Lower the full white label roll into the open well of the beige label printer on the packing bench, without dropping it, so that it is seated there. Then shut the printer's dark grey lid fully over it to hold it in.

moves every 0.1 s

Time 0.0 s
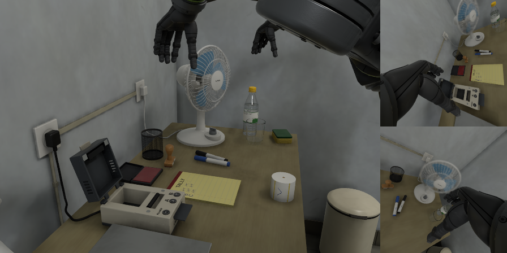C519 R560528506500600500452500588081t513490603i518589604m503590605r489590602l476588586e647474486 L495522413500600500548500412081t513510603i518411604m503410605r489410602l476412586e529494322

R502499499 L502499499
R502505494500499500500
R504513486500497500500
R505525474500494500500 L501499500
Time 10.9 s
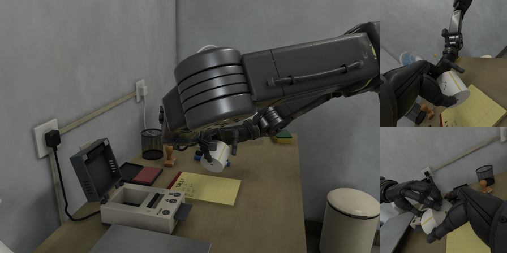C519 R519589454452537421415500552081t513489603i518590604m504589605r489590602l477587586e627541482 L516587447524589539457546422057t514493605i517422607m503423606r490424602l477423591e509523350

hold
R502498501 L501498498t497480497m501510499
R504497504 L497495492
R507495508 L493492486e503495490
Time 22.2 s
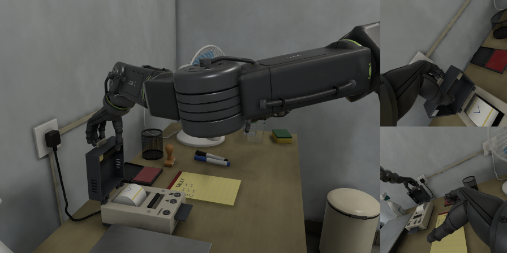C519 R531580474452537421415500552081t513490603i518589604m504589605r489590602l477588586e638529494 L449576433500600500581500441047t513487605i518427606m503426605r490428602l476426592e507526355

L538500487t502476494i499514499m500506499
L537508488500500500500t502479494i500513499m500506499
L535514488502500502500t501485495i500511499
L534518488504500505500t501480492i500521496m500512498r500504500l500504500
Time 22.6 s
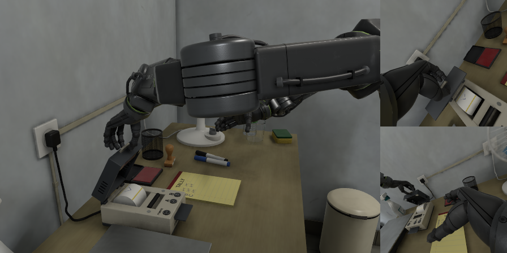C519 R532580474452537421415500552081t513490603i518589604m504589605r489590602l477588586e638529493 L462578429497600501581503441018t515466600i517437605m503433604r490428602l476427592e509518347

L533523487507500509500t500492497i500513497m500511499r500510500l500510500
L532527487509500512500t498499501i500508499m500508500r500515500l500514500
L530530488510500514500t498502501i500505499m500501501
L527532489511501516500t497503501i500502500m500498501
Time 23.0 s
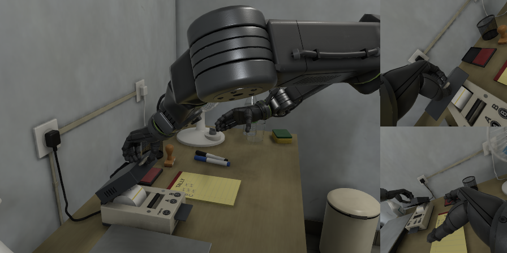C519 R532580474452537421415500552081t513490603i518589604m504589605r489590602l477588586e638529493 L472586425483598511580520443018t517472603i518440605m503442604r490443602l476440592e512511342

L524533490513501517500t496503500i500501500m500497501
L521532491514501518500t496502501i500499501
L518530493514501518500t496502500
L516528495513501518500t497501500i500499500
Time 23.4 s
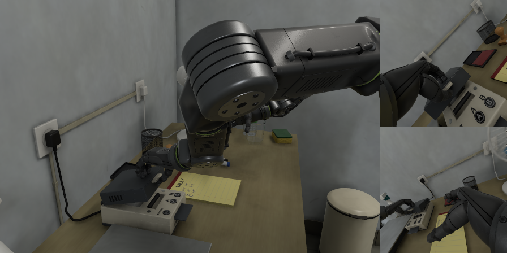C519 R531580474452537421415500552081t513490603i518589604m504589605r489590602l477588586e638529493 L477596423464590525573544447026t514478604i518439606m503439605r490444602l476441592e511515342

L512524496512501516500t498501500
L510520497511500514500t499501500
L507516498508500510500
L504514499505500506500t499501500
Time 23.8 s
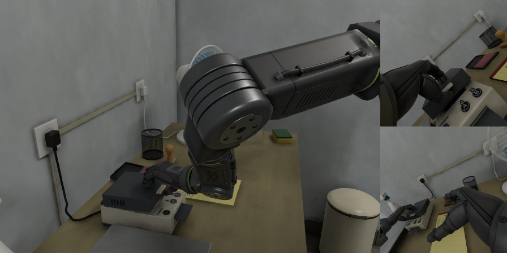C519 R531580474452537421415500552081t513490603i518589604m504589605r489590602l477588586e638529493 L480601422452581535565559453029t513480604i518438605m503439605r490444602l476441592e511525345

L501514500
L499515500r500499500
L498512501500500500500t500505500i500499500m500498500r500493500l500493500
Lr500492500
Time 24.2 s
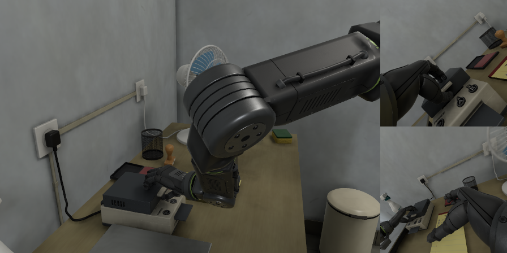C519 R532579474452537421415500552081t513490603i518589604m504589605r489590602l477588586e638529493 L480604422449578537563563454034t513482604i518436605m503434604r489438602l476438592e511529346

Li500499500m500500501
Li500501500m500503501
Li500502500r500501500
Li500503500m500505501
Li500504500m500506501
Lm501507501
Lm501508501
Li500505500m501509501
Lm500509501
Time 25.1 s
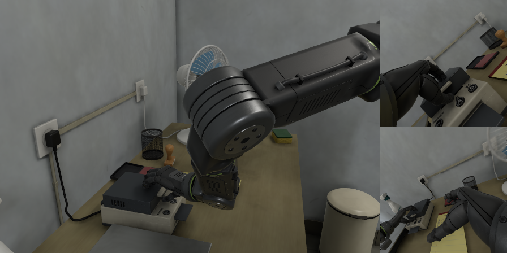C519 R532580474452537421415500552081t513490603i518589604m504589605r489590602l477588586e638529493 L480604422448577537562564455038t513485604i518435605m504433605r489435602l476434592e511529346

L499506501m500510501
L502500500i500505500m500510500
L506495498m500511500
L513491496m501511499
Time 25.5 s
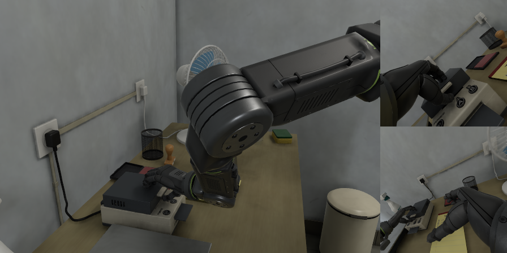C519 R531580474452537421415500552081t513490603i518589604m504589605r489590602l477588586e638530493 L480603422449578537563563454036t513485604i518438605m503435607r489435602l476434592e511528346

L522486493t500504500i500499500m501507499r500496500l501496500
L530476491t500510500i500490500m501499499r500491500l501490500
L532464491t500515500i500482500m500485500r500486500l500487498
L530455492t500518501i500480500m500476500r500484500l500487496
